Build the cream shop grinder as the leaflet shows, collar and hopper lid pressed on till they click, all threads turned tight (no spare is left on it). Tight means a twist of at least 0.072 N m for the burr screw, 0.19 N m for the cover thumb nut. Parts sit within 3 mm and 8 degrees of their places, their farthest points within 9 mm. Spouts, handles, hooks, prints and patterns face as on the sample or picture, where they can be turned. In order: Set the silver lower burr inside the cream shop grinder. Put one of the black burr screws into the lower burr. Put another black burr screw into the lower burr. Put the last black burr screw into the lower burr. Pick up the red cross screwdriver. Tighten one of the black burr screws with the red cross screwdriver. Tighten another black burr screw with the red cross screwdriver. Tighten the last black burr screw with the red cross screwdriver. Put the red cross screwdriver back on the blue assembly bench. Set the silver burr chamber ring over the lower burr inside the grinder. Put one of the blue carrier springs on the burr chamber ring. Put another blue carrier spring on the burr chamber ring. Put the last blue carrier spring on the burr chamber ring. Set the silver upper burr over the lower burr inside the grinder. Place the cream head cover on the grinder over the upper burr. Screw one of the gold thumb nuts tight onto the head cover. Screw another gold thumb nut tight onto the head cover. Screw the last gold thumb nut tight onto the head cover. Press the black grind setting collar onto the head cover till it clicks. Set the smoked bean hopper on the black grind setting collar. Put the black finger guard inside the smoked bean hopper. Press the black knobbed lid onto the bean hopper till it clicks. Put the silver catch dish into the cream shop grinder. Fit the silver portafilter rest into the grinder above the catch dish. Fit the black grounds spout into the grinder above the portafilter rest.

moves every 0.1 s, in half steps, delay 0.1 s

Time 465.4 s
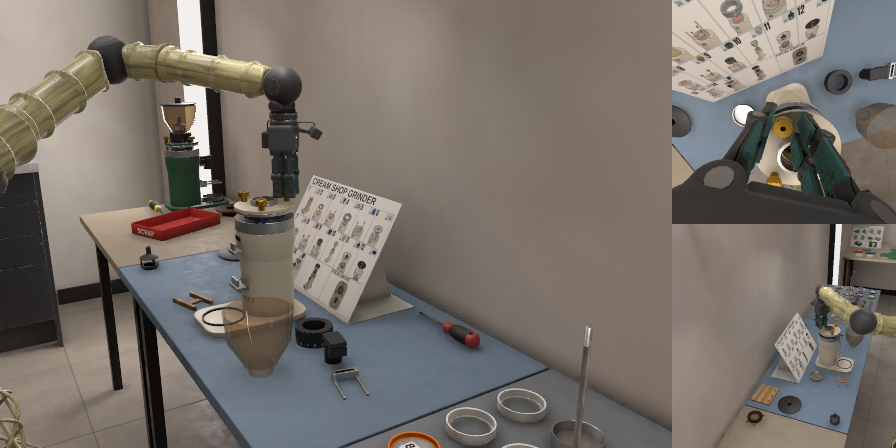C516 R468574590500600501486501401031e358502637

R500498500500478500500e501498499
R500500500500456500500
R500500500500428500500e499476489
R500498500500410500500
R499498501500400500500e499460480
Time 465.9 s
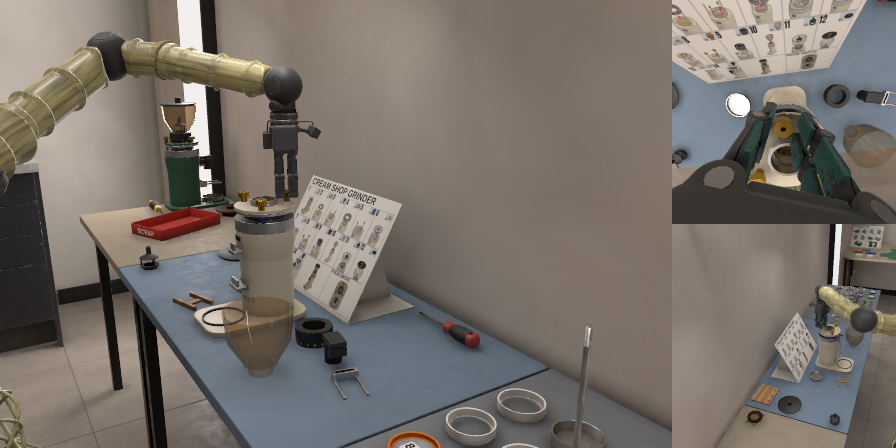C516 R468574590500600501520501402031e358499635

R499498501500400500500
R499498501500404500500e499462480
R499498501500420500500
R500500500500444500500
R500498500500466500500
